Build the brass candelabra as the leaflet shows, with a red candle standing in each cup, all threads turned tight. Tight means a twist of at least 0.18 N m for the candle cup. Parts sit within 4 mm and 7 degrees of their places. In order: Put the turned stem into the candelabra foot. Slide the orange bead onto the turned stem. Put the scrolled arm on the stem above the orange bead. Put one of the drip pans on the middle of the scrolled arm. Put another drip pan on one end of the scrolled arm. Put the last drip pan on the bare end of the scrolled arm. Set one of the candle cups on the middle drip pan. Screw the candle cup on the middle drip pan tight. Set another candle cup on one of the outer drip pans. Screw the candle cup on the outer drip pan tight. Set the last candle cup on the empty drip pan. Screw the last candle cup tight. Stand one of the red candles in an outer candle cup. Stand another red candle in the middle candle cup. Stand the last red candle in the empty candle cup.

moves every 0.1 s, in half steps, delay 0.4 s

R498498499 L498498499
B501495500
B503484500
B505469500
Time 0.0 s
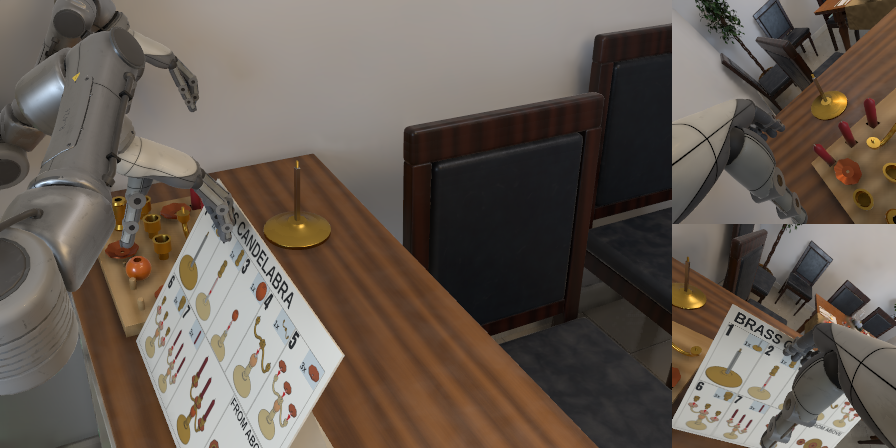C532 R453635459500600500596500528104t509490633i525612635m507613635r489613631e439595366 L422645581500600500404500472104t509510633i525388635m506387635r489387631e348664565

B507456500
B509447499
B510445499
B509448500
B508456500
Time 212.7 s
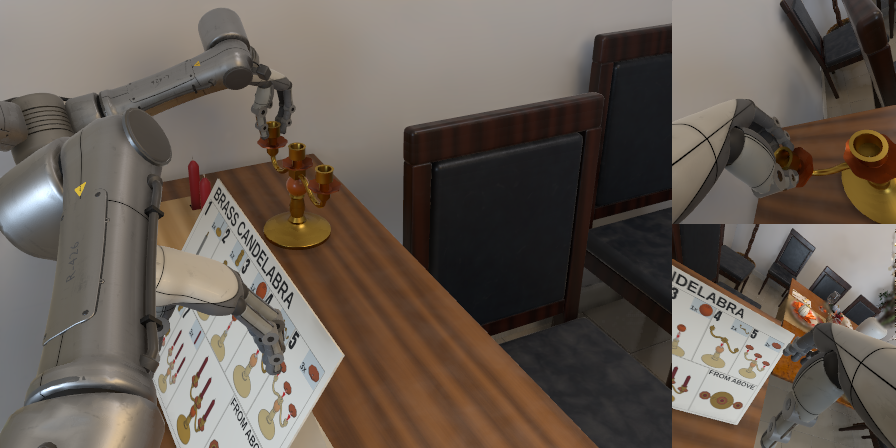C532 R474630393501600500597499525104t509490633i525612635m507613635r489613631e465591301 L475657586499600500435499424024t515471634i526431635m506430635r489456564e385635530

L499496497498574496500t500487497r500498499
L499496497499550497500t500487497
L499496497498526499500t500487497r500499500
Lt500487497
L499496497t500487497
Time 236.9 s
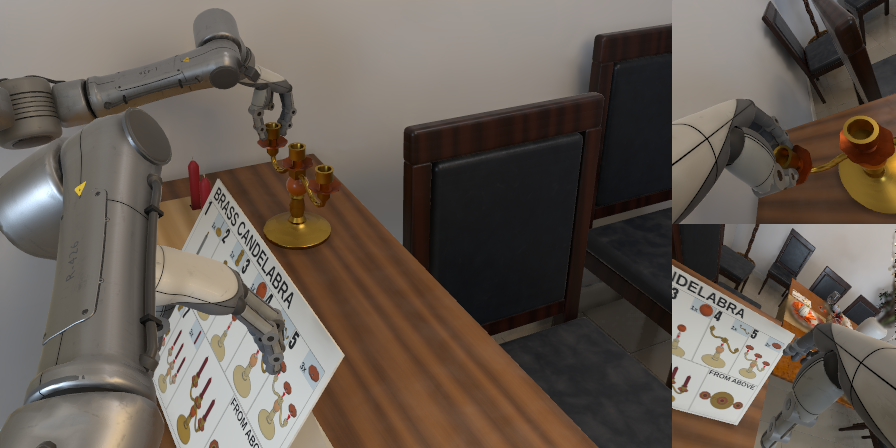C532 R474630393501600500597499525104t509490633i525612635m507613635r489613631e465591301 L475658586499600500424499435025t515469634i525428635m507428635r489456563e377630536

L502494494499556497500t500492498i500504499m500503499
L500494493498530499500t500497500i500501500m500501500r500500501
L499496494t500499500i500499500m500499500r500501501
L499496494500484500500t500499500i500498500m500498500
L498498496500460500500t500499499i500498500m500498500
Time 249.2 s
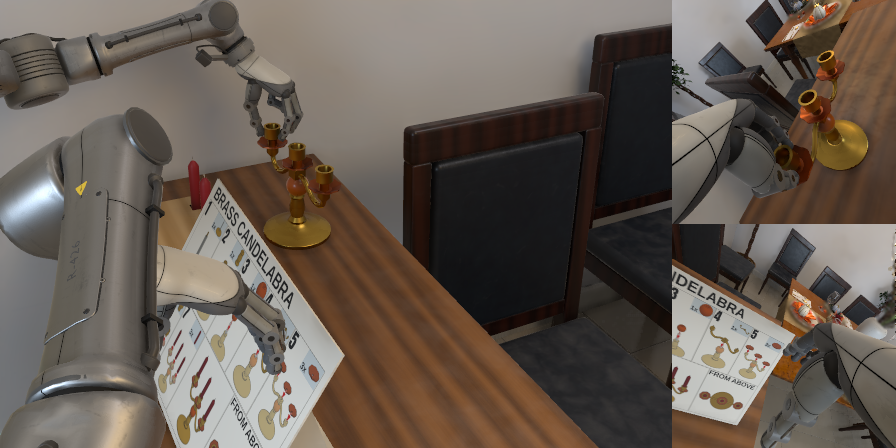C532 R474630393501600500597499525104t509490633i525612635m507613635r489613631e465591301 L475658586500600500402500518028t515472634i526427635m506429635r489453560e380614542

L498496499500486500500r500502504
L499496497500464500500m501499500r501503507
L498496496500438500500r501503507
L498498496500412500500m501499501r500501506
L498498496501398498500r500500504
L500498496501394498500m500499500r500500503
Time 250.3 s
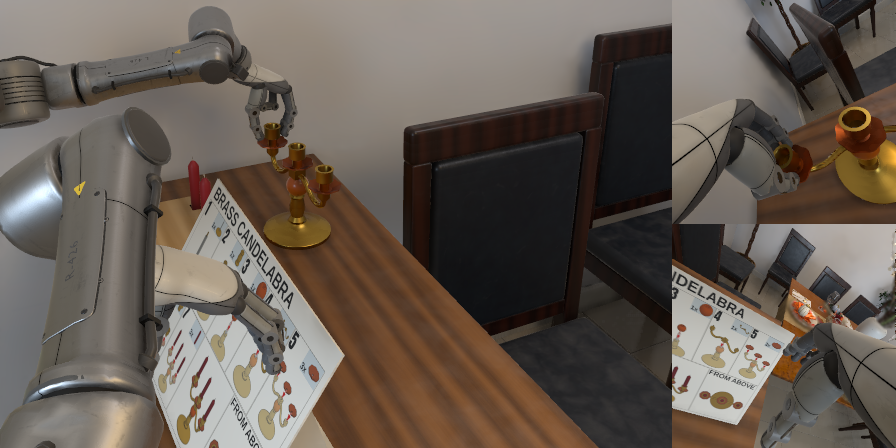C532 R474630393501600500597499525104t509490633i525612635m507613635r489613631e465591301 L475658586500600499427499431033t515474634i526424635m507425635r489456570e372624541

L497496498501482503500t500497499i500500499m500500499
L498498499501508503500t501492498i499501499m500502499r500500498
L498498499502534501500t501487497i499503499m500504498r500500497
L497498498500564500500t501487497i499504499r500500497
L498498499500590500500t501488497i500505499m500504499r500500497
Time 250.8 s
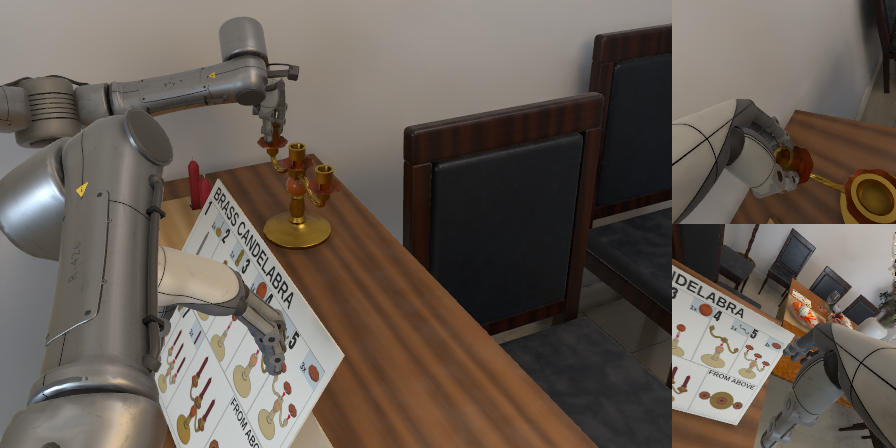C532 R474630393501600500597499525104t509490633i525612635m507613635r489613631e465591301 L475658586501600500485500401028t515473635i526429636m507429636r489456571e387628533

L498496499498604499500t500489498m500505499r500500497
L498496499498608499500t500489498r500500497
L500496496498610499500t500490498i499506499r500500497
L500496496498610499500t500490497r500499497
L500496496498594496500t500490497r500499497
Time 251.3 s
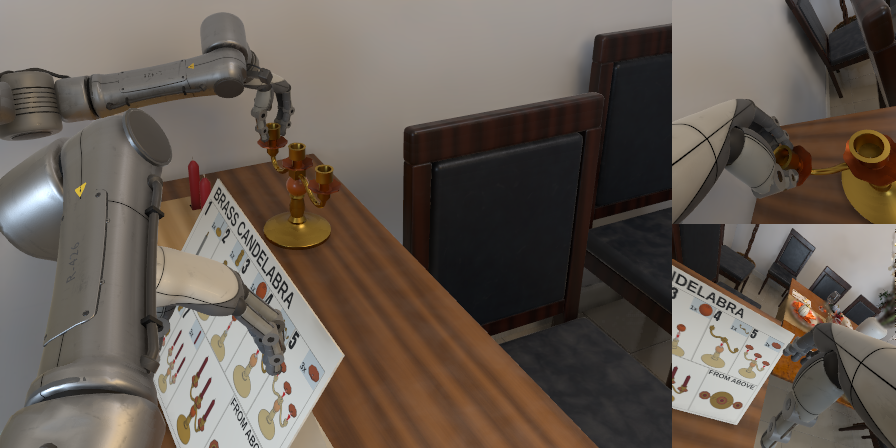C532 R474630393501600500597499525104t509490633i525612635m507613635r489613631e465591301 L475659586499600500437500422025t515470634i525429635m506430635r489456568e378627537

L501496491498570496500t500490497i499508498m500501499r500499497
L499494490498544499500t500489498
L500494493500520500500t500489497i500506498r500499498
Lt500488497
Lt500488497r500498499
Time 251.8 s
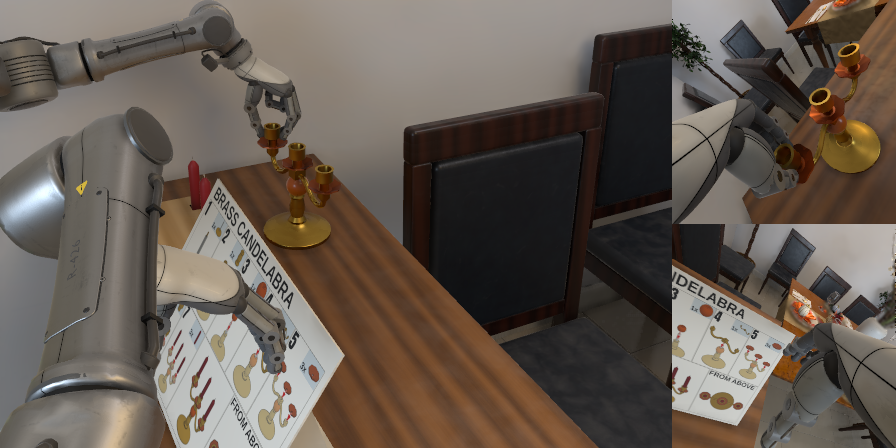C532 R474630393501600500597499525104t509490633i525612635m507613635r489613631e465591301 L475659587500600500400500504024t515470634i525428635m506432634r489455563e375616543

Lt500489498
Lt500495499i500502500m500501500r499500500
Lt500501500i499500500m500501500r500501500
Li500499500m500499500
hold
Lt500500499i500498500m500498500
Li500498500m500498500
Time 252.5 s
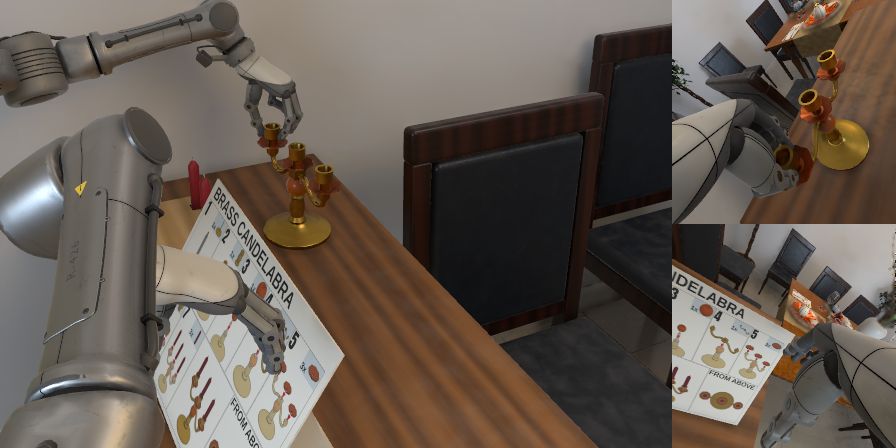C532 R474630393501600500597499525104t509490633i525612635m507613635r489613631e465591301 L475659586500600500402500518025t515471634i526429635m506431634r489453560e380614542

Lt500501500m500498500
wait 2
L497498498500488500500i500499500m500498500r500501503
L497498498500466500500r500501506
L495496497500438500500i500499500m501498500r500503507
L495496497500414500500t500499500i500499501m501499501r500502508
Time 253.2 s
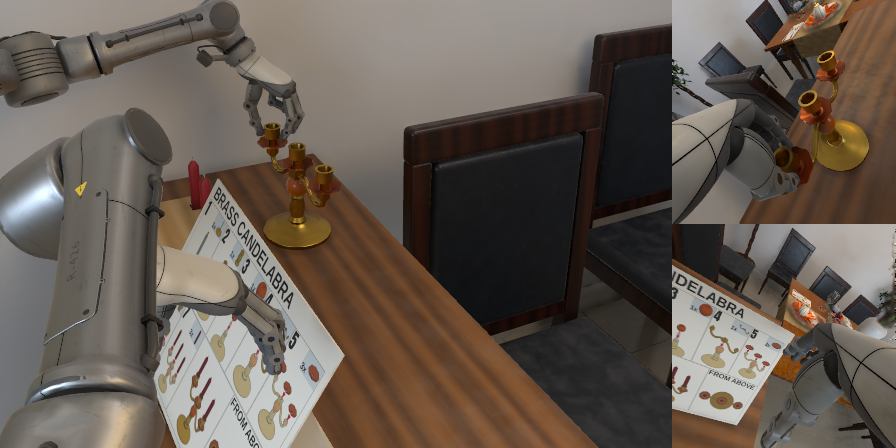C532 R474630393501600500597499525104t509490633i525612635m507613635r489613631e465591301 L475658586500600500402500518031t514475634i525426635m506428635r489454560e380614542

L498498496501414498500t501496500i500502501m501503501r500501506
L500498496501430498500t501495500i500504500
L500498496501456498500t501495500i500506500m500505500
L499498497t500501500i500506500m500506500
L499498497500506500500t501488497i499506499m500506498r500500498
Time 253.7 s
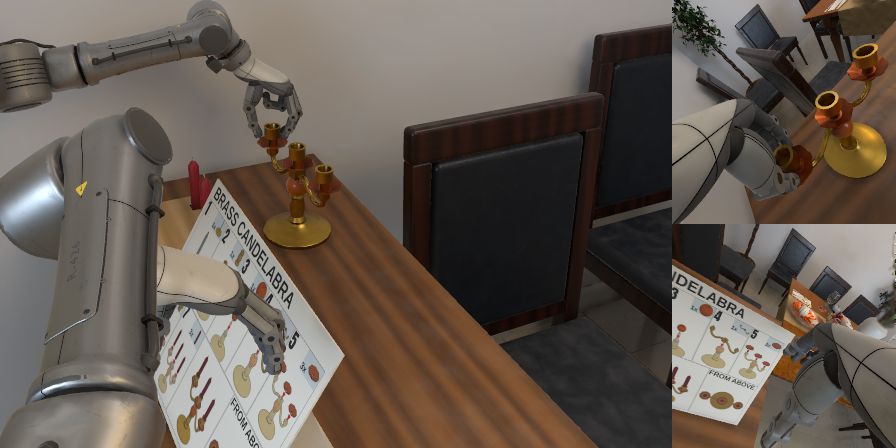C532 R474630393501600500597499525104t509490633i525612635m507613635r489613631e465591301 L475658586499600500403499475033t514475634i525425635m507425635r489457568e372619543

L498498496500524500500t502475492i498511496m499510495r500500497
L498498496500542500500t504466487i498514494m499513493r500500497
L498498496500560500500t503468488r500500497
L499496497500570500500t503468488i498516494m500514494r500500497
L499496497500572500500t503469489i498517495r500500497
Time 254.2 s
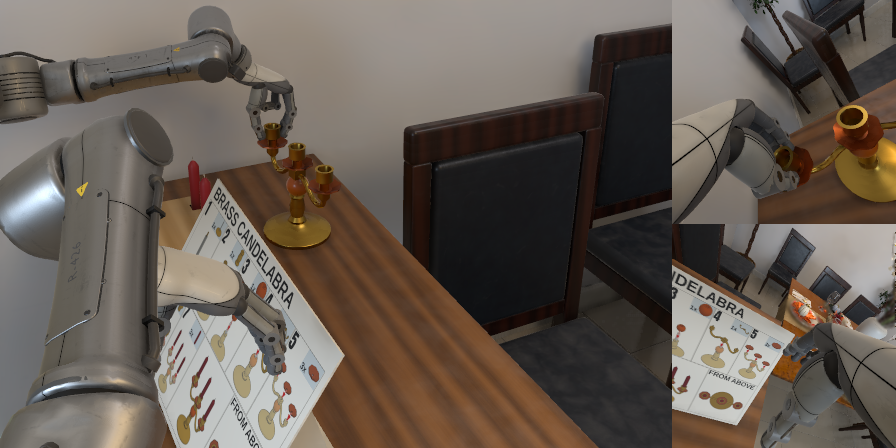C532 R474630393501600500597499525104t509490633i525612635m507613635r489613631e465591301 L475658586501600500416500445026t515472634i526430636m507430636r489457571e371622542

L499496497500564500500t503469488r500500497
L500496493500550500500t503469489m500513495r500499497
L499496490500532500500t502470489i498519494m500511496r500499497
Lt502470489r500499497
Lt502469488r500499498
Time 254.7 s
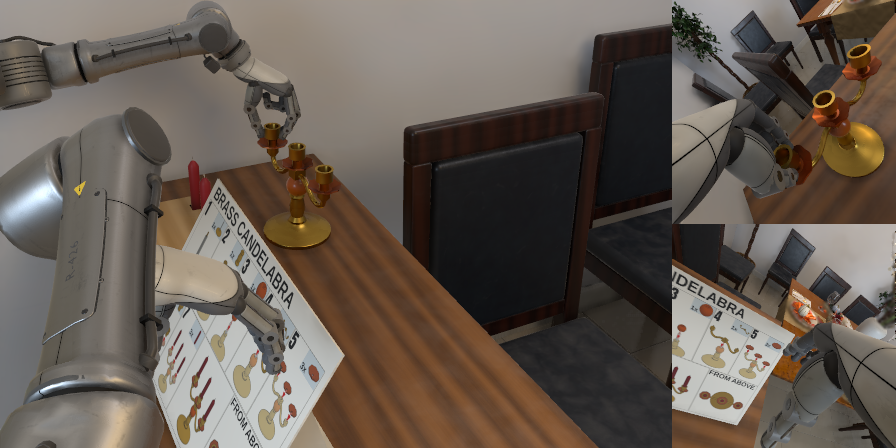C532 R474630393501600500597499525104t509490633i525612635m507613635r489613631e465591301 L475659586500600500400500495022t515469634i525429635m506432634r489457566e374616544

Lt502469488r500499498
L498496496500500500500t502469488r500498499
Lt502469488
Lt502470488
Lt502469488
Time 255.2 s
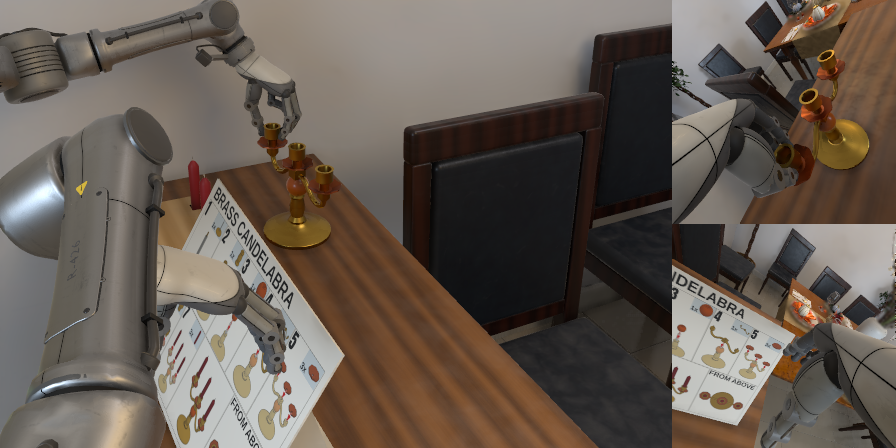C532 R474630393501600500597499525104t509490633i525612635m507613635r489613631e465591301 L475659587501600500402501519022t515469634i525428636m505434634r489455562e380612543

Lt502469488
L498496496500500500500t501470488
Lt501470488
Lt501470488i497520493m501509495
Lt501470488
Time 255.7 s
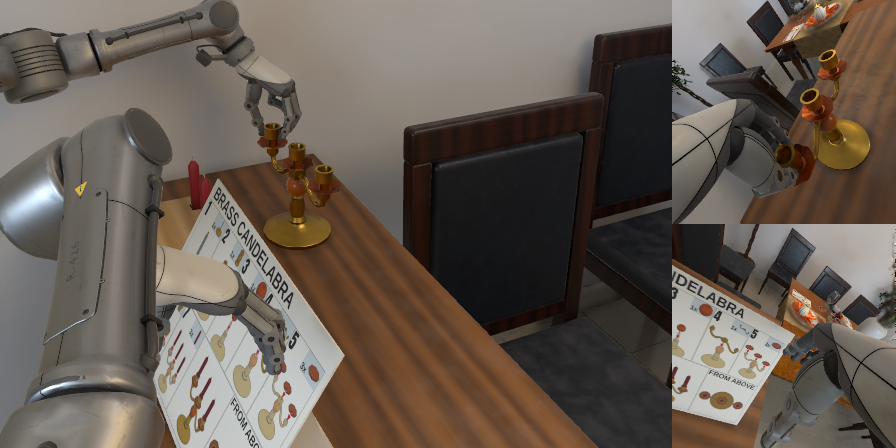C532 R474630393501600500597499525104t509490633i525612635m507613635r489613631e465591301 L475659587501600500402501518021t515468634i526428636m506434634r489453561e380612543

L498496496500500500500t501470488m500509496
Lt501470488
Lt501470488
Lt501470488
Lt500477492i499515495m500507497
L498496492502506501500t500492498i500505499m500502499
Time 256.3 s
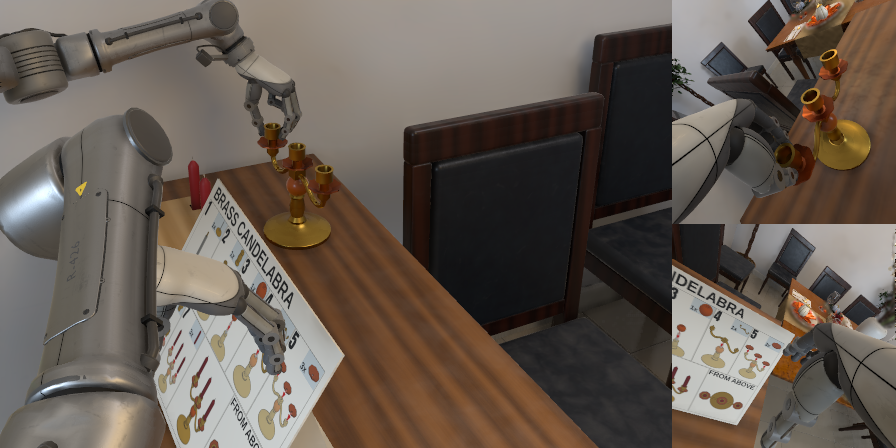C532 R474630393501600500597499525104t509490633i525612635m507613635r489613631e465591301 L475659587501600499401501516021t516468634i525428636m506433634r489453561e380613543

L499496487502508501500t500501500i500499500m500499500
hold
Li500499500m500499500
Lt500499500i500499500
L496496495500502500500t500501500i500497500m500498500
L498496496t499505500i500494500m501492500r500501503
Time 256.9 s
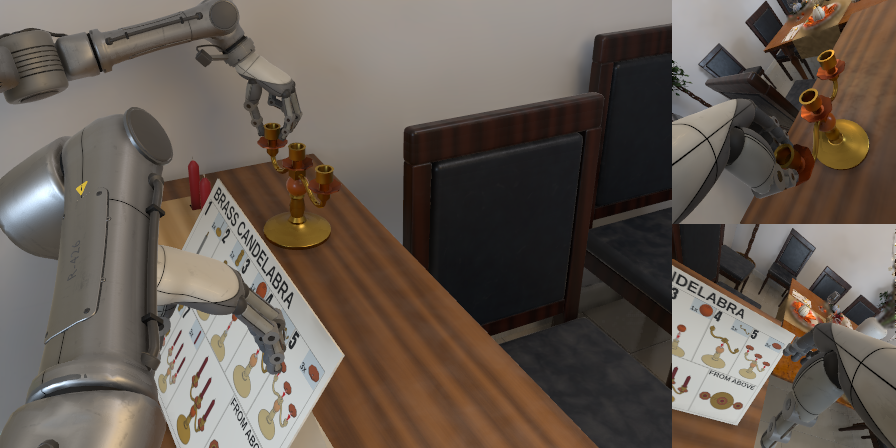C532 R474630393501600500597499525104t509490633i525612635m507613635r489613631e465591301 L475659587501600500402501519025t515471634i525427636m505432635r489453561e380613543

Lt499507500m501490500r500501506
Lt499505500i500497500m501492500
Lt500502500m501497500r500501506
L498494496r500502505
L498480496i501501500r500502504
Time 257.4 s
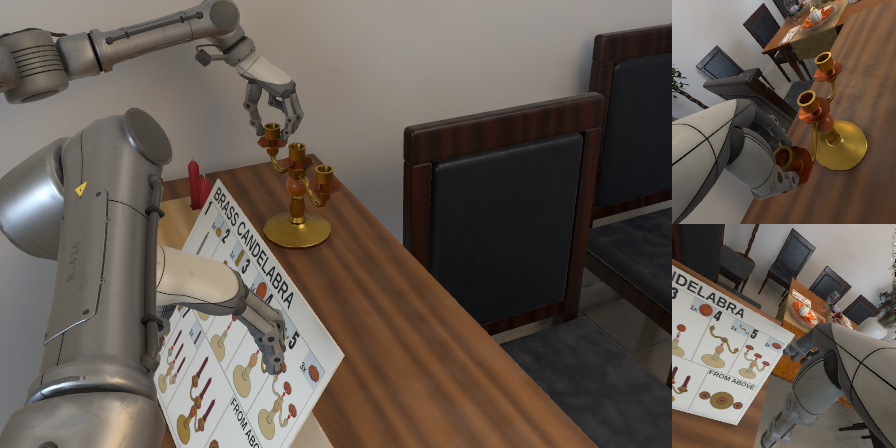C532 R474630393501600500597499525104t509490633i525612635m507613635r489613631e465591301 L475658586500600500402501520034t514474634i525423636m506426635r489454562e380612543

L496464495t500497500i501503500m500501500
L495444485500508500500i500502500r500500501
L491436470500518500500t501487498i499506499m500505499r500500499
L483454446500528500500t500499500i500501500m500502500r500500501
L471484424500534500500
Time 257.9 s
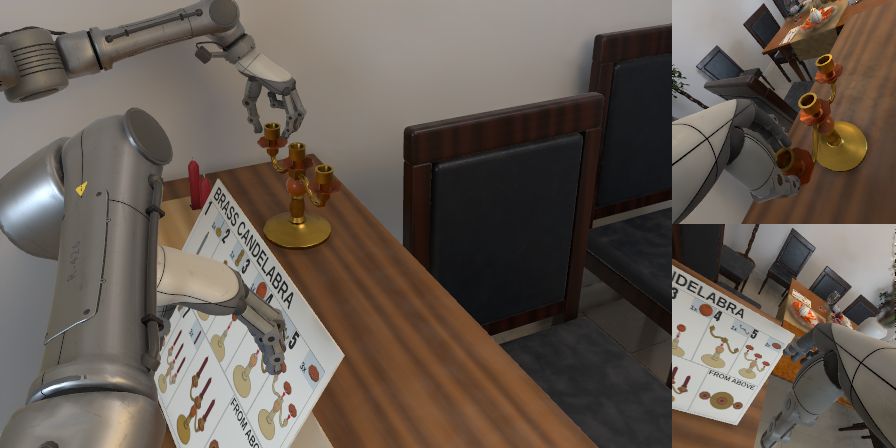C532 R474630393501600500597499525104t509490633i525612635m507613635r489613631e465591301 L475656586500600500402500520041t514478634i526421636m507421635r489457570e380612543

L462506408499536502500m500499501r500500501
L455520404499538502500i500499500
L452528402497536501500
L448532404497536501500
L445534412497534501500e456518502
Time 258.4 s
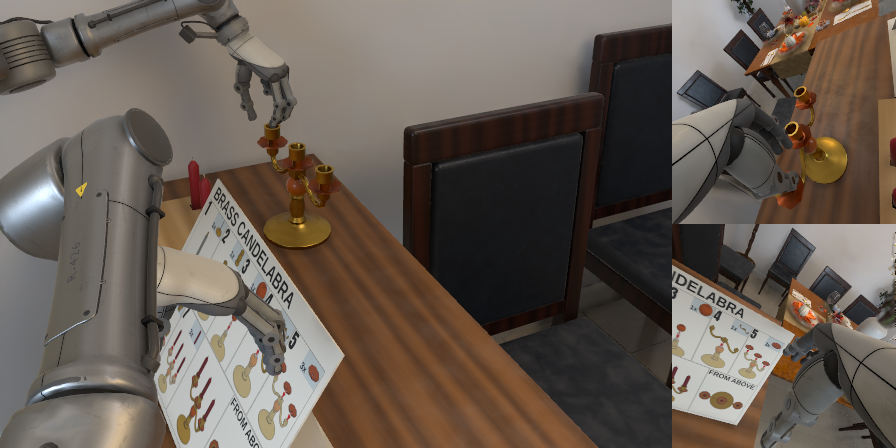C532 R474630393501600500597499525104t509490633i525612635m507613635r489613631e465591301 L471646573501600501409500541033t515473634i526424636m507424635r489457571e374610545

L445536419499532502500
L459534442499522502500
L476528468497510501500
L488516485
hold
